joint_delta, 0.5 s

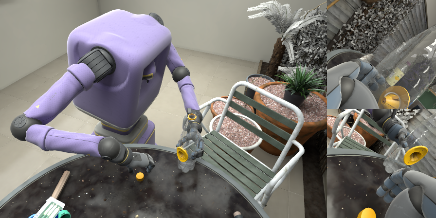R joints -38 62 35 125 84 -53 -30, 361 -407 771, -1 1 -100, 76 65 0, 47, tips 17 9 105, 26 71 106, 7 71 106. L joints 58 -15 -70 50 143 -14 -18, 504 -289 831, -35 -93 -7, -93 36 -1, 58, tips 17 -5 106, 26 -79 107, 7 -79 107. Torso joints 232. Camera 651 -874 1515, -30 72 -63, 92 40 2

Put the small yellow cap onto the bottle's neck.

R521503430460491548466499t500500500i500500501m500500501 L500500500500500500500485t502475498i500520498m500510500
